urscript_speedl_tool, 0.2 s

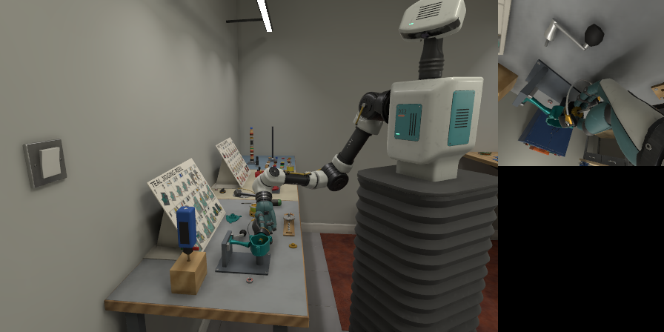R 35 430 912, -1 4 -100, 4 100 4, 18, tips 14 30 124, 24 62 125, 6 63 125, -10 40 60, -21 40 55. Base. Camera 1300, 0 21 98, 100 2 0

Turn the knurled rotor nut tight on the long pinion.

speedl(in_tool([0.001, 0.001, 0.005, 0.26, -0.09, 1.86]), a=5)
rq_move(247)
set_thumb([0.002, -0.001, 0.002])
set_index([0.000, 0.000, 0.000])
set_middle([0.000, 0.000, 0.000])
set_ring([0.000, 0.000, 0.000])
set_little([-0.002, 0.001, -0.005])
set_base([0.000, 0.000, 0.00])
